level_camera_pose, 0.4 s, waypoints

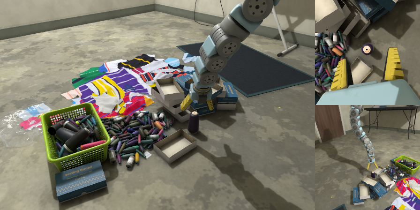R 170 565 817, -1 95 31, 100 0 4, 92. Base. Camera 708, 0 56 83, 100 0 0
R543641454499595531600500504092 B500500500

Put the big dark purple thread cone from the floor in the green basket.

R542658460499596526600500504092
